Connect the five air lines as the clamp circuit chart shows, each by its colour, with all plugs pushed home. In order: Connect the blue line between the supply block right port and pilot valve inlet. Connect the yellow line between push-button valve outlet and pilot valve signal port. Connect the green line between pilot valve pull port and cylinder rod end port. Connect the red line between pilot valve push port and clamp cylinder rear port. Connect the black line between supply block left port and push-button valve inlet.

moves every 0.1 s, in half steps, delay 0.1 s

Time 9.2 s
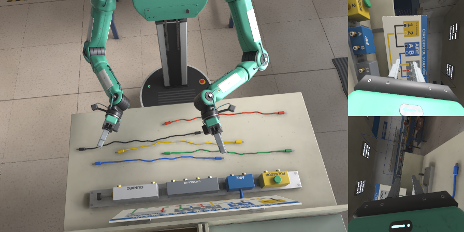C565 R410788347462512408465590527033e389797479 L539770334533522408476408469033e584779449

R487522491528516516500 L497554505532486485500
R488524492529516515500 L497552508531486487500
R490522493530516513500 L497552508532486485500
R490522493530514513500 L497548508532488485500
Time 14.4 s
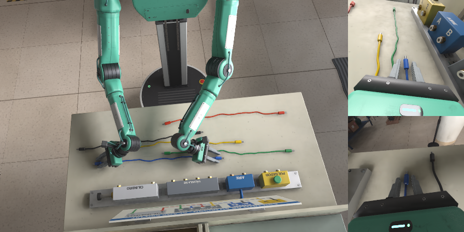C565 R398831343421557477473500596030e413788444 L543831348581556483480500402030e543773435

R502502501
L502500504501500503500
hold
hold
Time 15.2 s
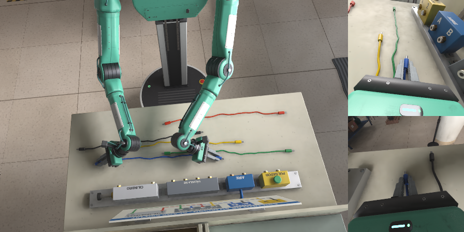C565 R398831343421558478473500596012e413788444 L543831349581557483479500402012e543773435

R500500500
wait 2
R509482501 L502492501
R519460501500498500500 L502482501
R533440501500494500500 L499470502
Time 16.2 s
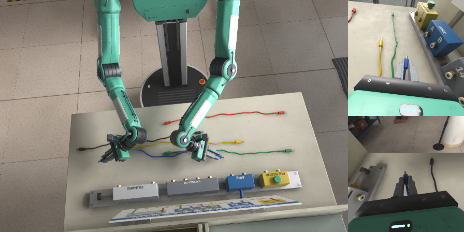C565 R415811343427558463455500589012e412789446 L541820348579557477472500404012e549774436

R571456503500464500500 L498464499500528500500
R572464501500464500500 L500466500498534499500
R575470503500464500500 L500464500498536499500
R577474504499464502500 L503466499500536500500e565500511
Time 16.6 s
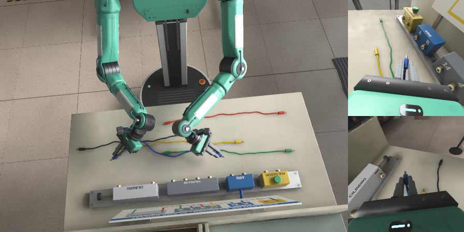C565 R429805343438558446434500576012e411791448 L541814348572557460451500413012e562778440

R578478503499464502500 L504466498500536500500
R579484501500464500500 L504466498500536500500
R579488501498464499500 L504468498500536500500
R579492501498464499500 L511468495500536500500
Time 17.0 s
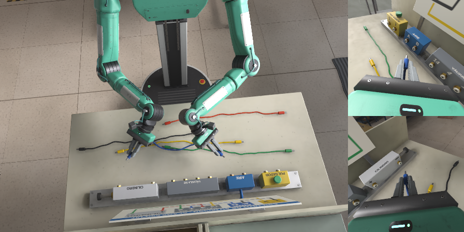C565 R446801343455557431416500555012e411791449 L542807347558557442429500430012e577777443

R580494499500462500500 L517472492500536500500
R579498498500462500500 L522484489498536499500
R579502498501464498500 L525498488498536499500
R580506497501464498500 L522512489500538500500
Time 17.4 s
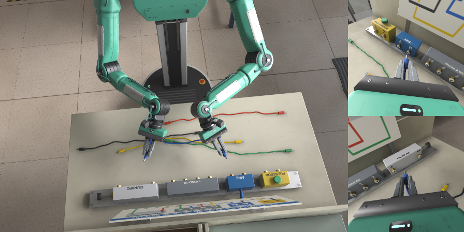C565 R466801342479558421403500526012e412791448 L547804344537557427411501455012e592774447

R580510497500464500500e510498492 L520518489500538500500
R577514494498464499500e511496491 L517522490500536500500
R578518493498466499500e513492485 L514524490500536500500
R582528486500470500500e528490480 L512528489500532500500
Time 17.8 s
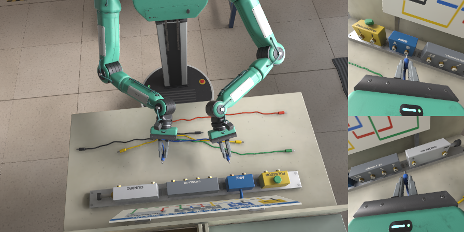C565 R482804340498557418400500503012e414789445 L550809341519557420402501478012e604770453

R586540481500476500500 L513532487500526500500
R575542476500486500500 L511532488500516500500
R555540477500494500500 L505526489
R532532481 L502518494
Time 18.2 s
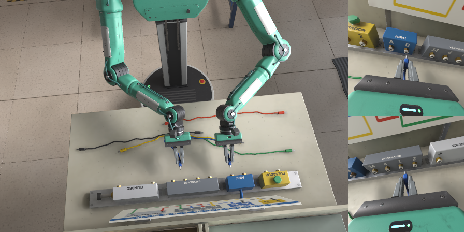C565 R498814335508557418400500490012e424787441 L553816338508558419400501491012e606769454

R515522486 L499510497
R506512495 L497504501
hold
hold
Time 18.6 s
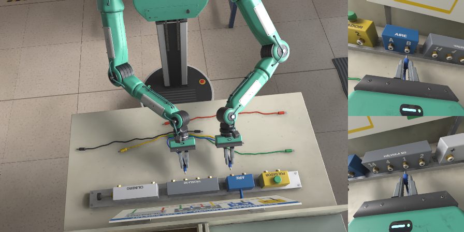C565 R501818333508557418400500490012e428787440 L553818338508558419400501491012e606769454

hold
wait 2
R496498502 L496498502
R494498501 L494496501
hold
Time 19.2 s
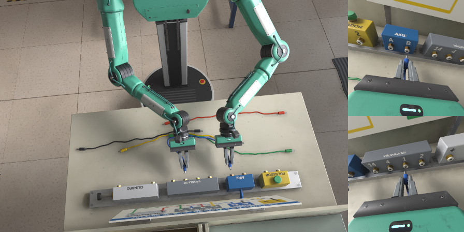C565 R500818332508557418400500490012e427787440 L552818337508558419400501491012e605769454

hold
hold
R498502492500498500500 L503500492500502500500
R496506481500496500500 L505502482
R499504480 L502500482500502500500
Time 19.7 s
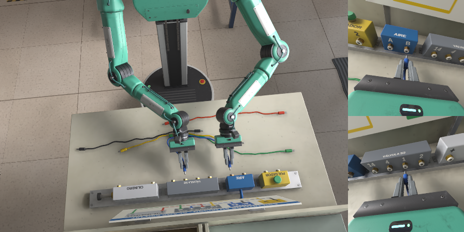C565 R500818331509557418401500489012e427786439 L553818336508558419400501492012e605769453

R500500486 L499498487
R500496490 L500498490
R498496492 L501498491
R498496492 L501496491
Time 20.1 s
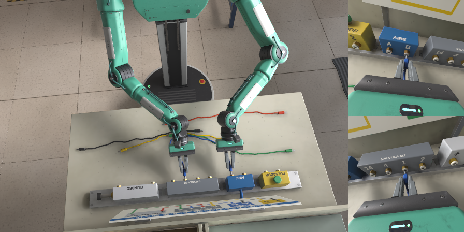C565 R500819327509557419401500489012e429784437 L554819332507558419400501492012e603768451

R500498490 L498496492
R500498493 L498496492
hold
hold
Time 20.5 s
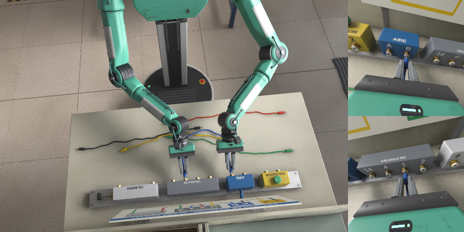C565 R500819326509558419401500489012e429784436 L554819331507558419400501492012e603768450

R499498497
R499498494 L498496496
R500498486 L500496486
R501498477498500499500 L500496476
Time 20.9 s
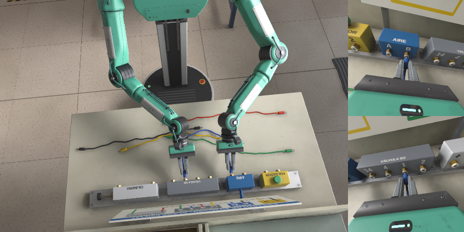C565 R500819325509558419401500489012e430783436 L554819331507558419400501492012e602768449

R502498470 L500496471496500499500
R503498468496500499500 L500496468
R501498474 L501496474
R501498474494498498500 L501496474
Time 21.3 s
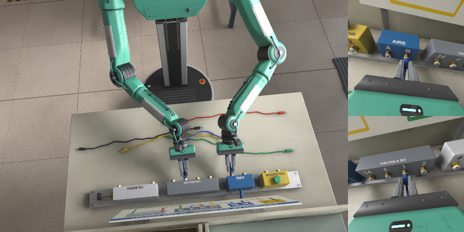C565 R501819324508558419401500490012e432781434 L554819329507559419400501492012e601767448

hold
hold
R500498483496498499500 L500496483
R498498492497498498500 L498496492497502501500
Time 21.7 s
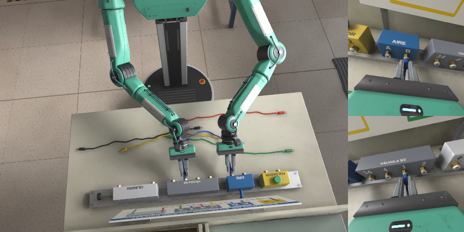C565 R501819324509558419401500489012e431782434 L554819329507559419400501492012e601767448

R499498494498498499500 L499496494
R498498496 L498496496
R498498496 L498496496
hold
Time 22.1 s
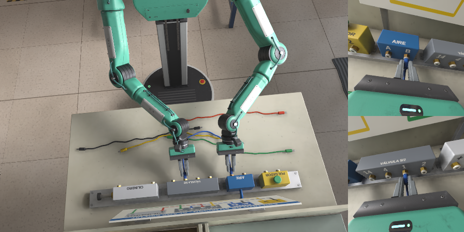C565 R501819324509558419401500489012e430782435 L554819329507558419400501492012e602767448

hold
R497498501 L497496501
R498498503 L498496503
R498498506 L498496506
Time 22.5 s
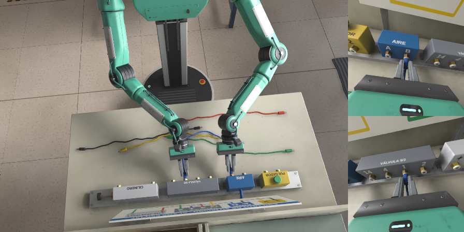C565 R501819324510558419401500489012e430783435 L554819329507558419400501492012e602768449

R497498508 L497496508500500500500
hold
hold
R497498508500500500521 L497496508500500500521
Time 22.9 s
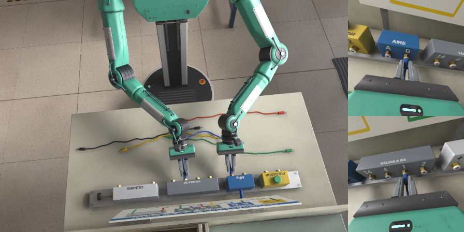C565 R501819324510557419401500488012e429783435 L554819329507558419400501492012e602768449

hold
hold
hold
R496498502
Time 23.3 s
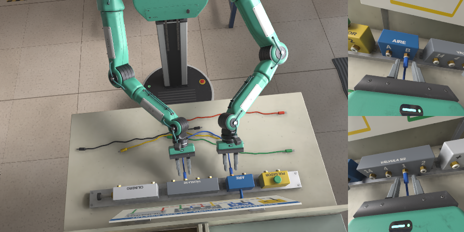C565 R500819325510557419401500488033e429783436 L554818330507558419400501492033e603768450

R490484510 L498490506
R477468523500502500500 L498478518
R455460537500506500500e462516520 L501468530
R436460543500512500500e456520528 L503464538
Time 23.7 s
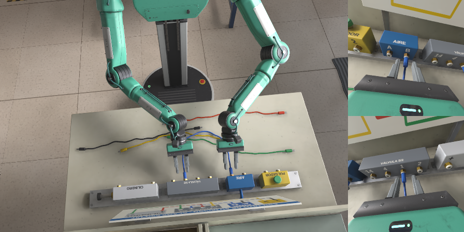C565 R495813329508558419400500490033e423785438 L554815334507558419400501492033e606767451

R428466541500522500500 L504466539500492500500
R430476535500532500500 L505474535500484500500
R434486530500538500500 L506484533500478500500
R436490529500540500500 L508488535498470499500
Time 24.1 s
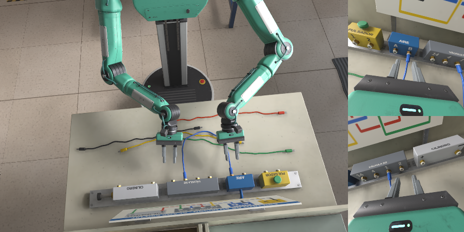C565 R481808338491558419401500512033e418789445 L556809341515558420402501482033e609767455

R437492527500540500500 L508490537498466499500
R436496526500538500500 L507490539500464500500
R436498526500538500500 L508496537500464500500
R436500526500538500500 L508498537500464500500
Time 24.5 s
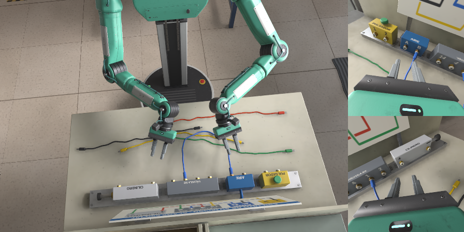C565 R465807344465558426410500543033e419792448 L558808350539557428412501453033e604772455

R437504525500538500500 L511502537500464500500
R437504525500538500500 L509506536500464500500
R437506525500538500500 L509508536500464500500
R437508525500538500500 L509510536498464499500
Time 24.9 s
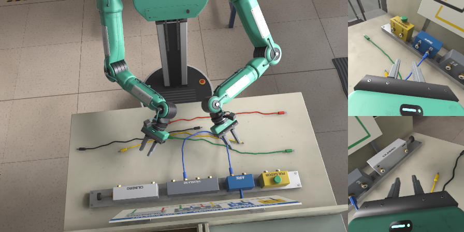C565 R451808349446558439426500567033e420793451 L560809358557557441428500431033e597777455

R437512525500538500500 L511514534499464497500
R437514525500538500500 L511516534501464498500
R437518525500538500500 L509518533500464500500
R437522525502536501500 L510522531500466500500
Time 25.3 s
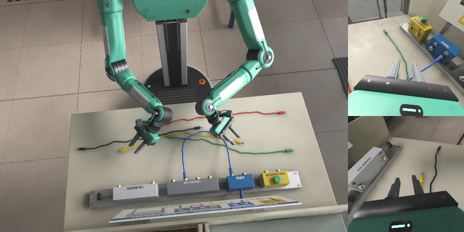C565 R439812354432558455445501584033e421794452 L563813364570557456446500416033e589781455

R438528523502528501500 L508528530500472500500
R444534522500518500500 L506530526500480500500
R459532518 L505524518
R476526510500502500500 L502516511500498500500
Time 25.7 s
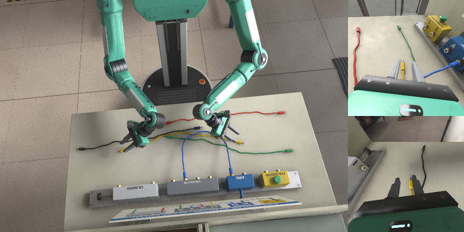C565 R427819358426558466458500591033e418796455 L564819369576557467460501408033e585784456

R489514505 L501508506
hold
hold
hold
hold
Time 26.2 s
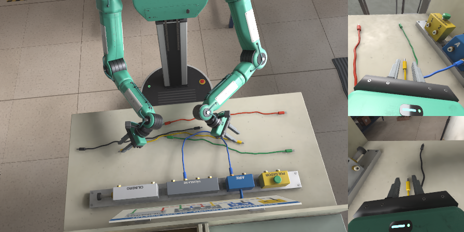C565 R426821359426558466458500591033e417796456 L564820370576557467460501408033e585784457

hold
L501498503
R503498502
hold
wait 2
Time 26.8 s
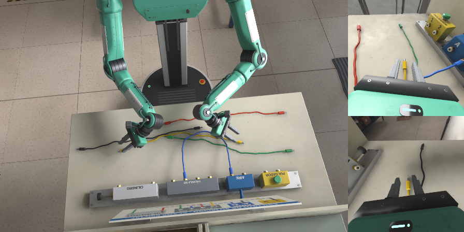C565 R427821359426558466458500591033e418796456 L564820370576557467460501408033e585784457

R498510503500496500497 L504510498500502500497
R498524503499492502500 L509524497
R501534503499488502500 L512534496500504500500
R501536503500488500500e496508517 L511536495500506500500
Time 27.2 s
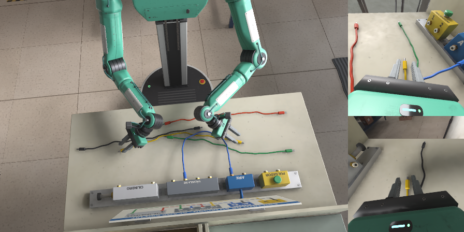C565 R426827359428557461452500588030e416797458 L567826369575557466458501409030e586785458

R501530503 L508530498
R501522503500498500500 L504522501
R502512501 L502514501
R501506503 L499508502
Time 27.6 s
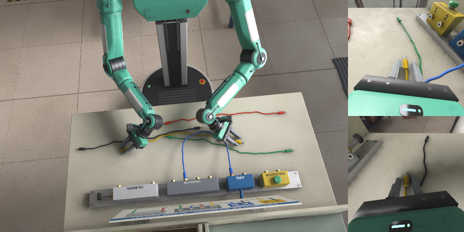C565 R427831359428557460451499587030e416798460 L568831368575557465457501410030e585786458

hold
hold
R501504503501500498470 L499504502500500500470
hold
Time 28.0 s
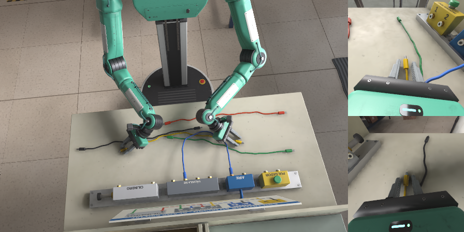C565 R426831360428557460451499587017e416798460 L568831369575556465457501410013e585786458

hold
hold
hold
hold
R508486496 L497494498
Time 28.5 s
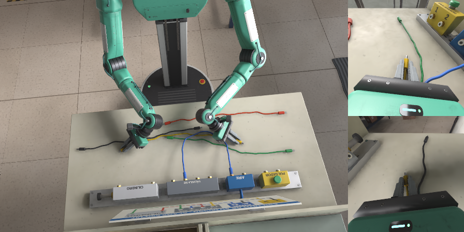C565 R426831360428557460451499587012e416798460 L568831369575556465457501410012e585786458

R518466495498498499500 L497482498
R531442497498496499500 L498464499
R545430502500492500500 L497452501500502500500
R558428501500484500500 L497446498500508500500
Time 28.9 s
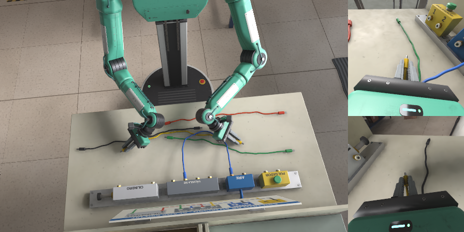C565 R432823358430558458448500586012e418797458 L567826368574557465457501410012e587784457

R568432496499474502500 L499446494500514500500
R576440492499468502500 L503448492500524500500
R580452489500466500500 L505450489500530500500
R583462489500466500500 L509452487500532500500
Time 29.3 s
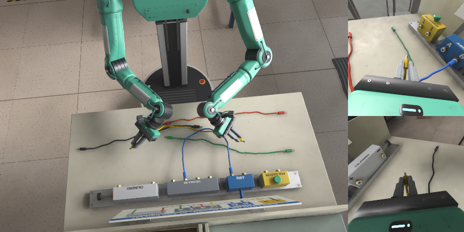C565 R450808356441557443430499571012e420796454 L567814366567557453442501419012e595780458

R586466488500466500500 L513454485500534500500
R588474488498464499500 L518458481500534500500
R588480488498464499500 L523464477500534500500
R590486486501466498500 L527474475500534500500
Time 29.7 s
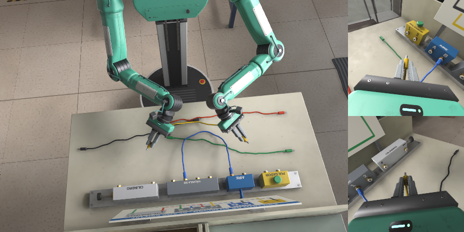C565 R470802353459557429413500550012e424794451 L572805361553557437423501436012e608773461

R590492486501466498500 L531484473499534502500
R589496483500464500500 L535494471499534502500
R589502483500464500500 L533500469500534500500
R588506481500464500500 L530510470500534500500
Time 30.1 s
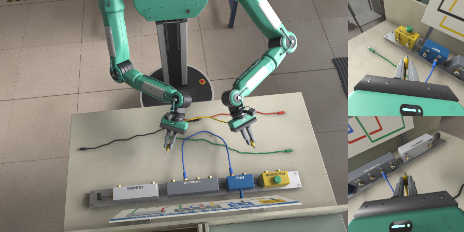C565 R488802349476557422404499529012e429791446 L578804355537558427410501456012e619766466

R587512480500466500500e527486482 L529516472500534500500
R586518477498466499500e530486482 L526522472500534500500
R586524474499466497500e530482477 L526526472500532500500
R584534470501472498500 L524530473498526499500
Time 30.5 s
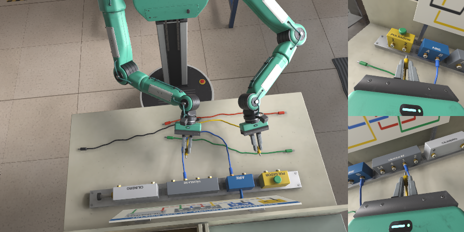C565 R508805344497557418400499503012e436788442 L585808348517558420402501480012e626760469

R579538467500480500500 L518532474500520500500
R564540466500490500500 L516532477500512500500
R546540468 L510526482
R526532477 L503518488
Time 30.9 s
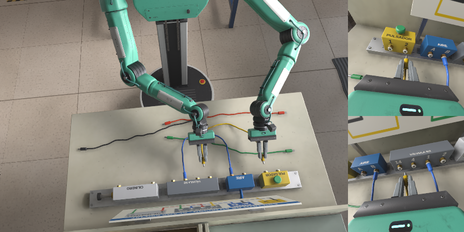C565 R524814336507558419400499491012e448782437 L590816342506558419400501493012e625759467

R513522485 L500512493
R503510492
hold
hold
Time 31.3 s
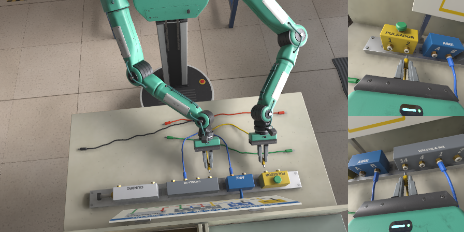C565 R527818332507558419400500491012e451780436 L590819340507558419400501493012e624760466

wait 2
R496500502
hold
R496498502
R496496502
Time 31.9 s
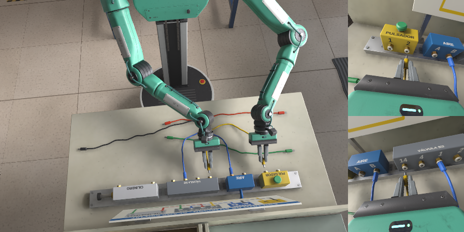C565 R527819333507558419400500491012e451780436 L590819340507558419400501492012e624760466

hold
hold
R498498496498500499500 L499498494
R500498490497502501500 L502498487497498501500
R500498486 L502496487
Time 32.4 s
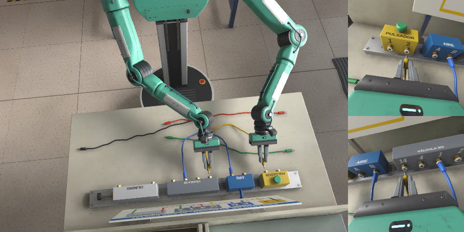C565 R527819331507557418400499491012e452779436 L591819338507557418400501492012e623760465

R501496488 L498496489
R500496490 L498496489
R497498491 L498498492
R497496491 L498496492
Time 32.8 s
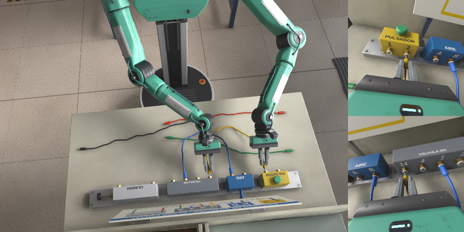C565 R527819328506557418400499492012e453777434 L591819336507557418400501492012e622760463

R500496490 L500496490
hold
hold
R498496496
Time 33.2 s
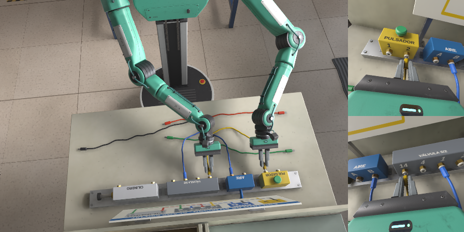C565 R527819327506557418400499492012e454776433 L591819335507557418400500492012e621760462

hold
R499496494 L501496496
R499496484 L500496486498500499500
R500496476497500498500 L501496474
R500496471 L502496472496500499500
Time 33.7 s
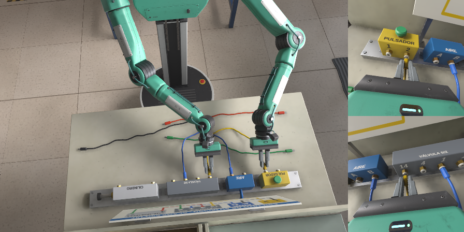C565 R527819326506557418400500492012e456775433 L591819334507558419400501492012e620760460

R500496468494500498500 L502496470
R501496474 L504496473
R501496474
L504496473
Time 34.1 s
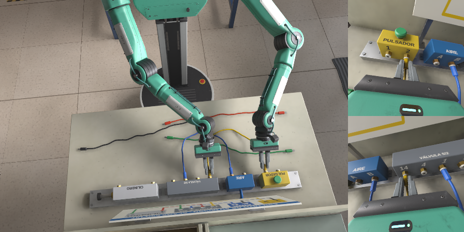C565 R528819325506557418400500492012e457773432 L591819333507558418400501492012e619760459

L503496475
R500496483496498499500 L501496484
R498496492 L500496493497500498500
R497496501497500501500 L499496502498500499500
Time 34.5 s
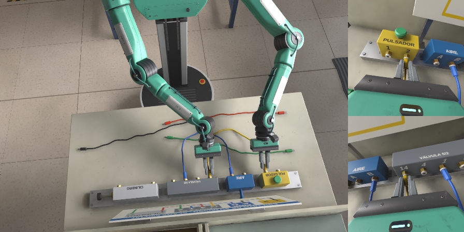C565 R528819325507557418400500492012e456774432 L591819333507557418400501492012e620760460

R495496507 L498496506
R495496507 L498496506
hold
R495496507500500500500
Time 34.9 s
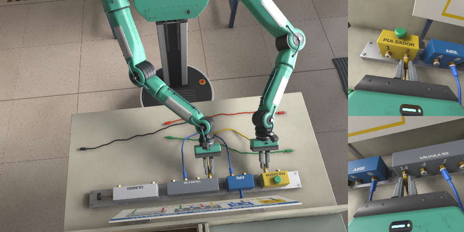C565 R528819325507557418400500492012e455775433 L591819333507557418400501492012e621760461

hold
hold
R495496507500500500521 L497496508500500500521
hold
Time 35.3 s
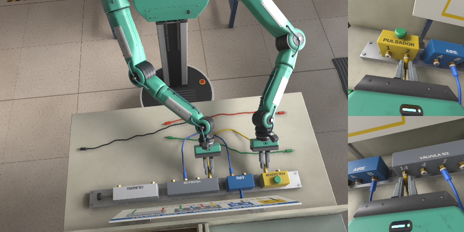C565 R528819325507557418400500491012e454775433 L591819333507557418400501492013e621760461

hold
hold
R498498503 L497498501
R494486513 L499490504
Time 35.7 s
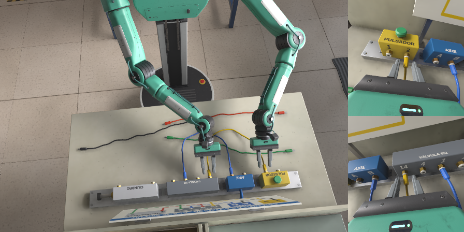C565 R527818326507557418400500491033e454776433 L591819334507557418400501492033e621760462

R484470528500502500500 L501480513
R469456542500506500500 L502468521
R458452551498512499500 L505462525
R452462552498522499500 L506464526
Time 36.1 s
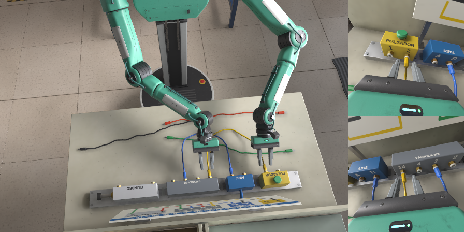C565 R523812333504557418400500495033e446782437 L592814337507557418400501492033e625757465

R454472546500530500500 L509472523500498500500
R459478542500534500500 L512478521500488500500
R461482539500536500500 L512482518500480500500
R463488533500532500500 L510484517500472500500
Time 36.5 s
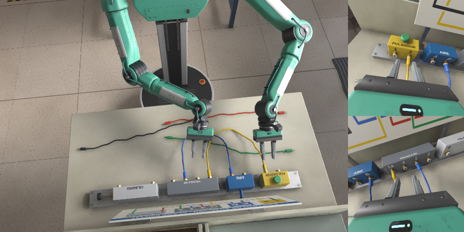C565 R513806344484557419402500520033e446786442 L595808342514557419401501484033e628756468

R465490529500528500500e520506516 L510484517500468500500
R466492528500528500500 L509488516500466500500
R468494529500526500500 L511490515500464500500
R469494527500524500500 L513490516500464500500
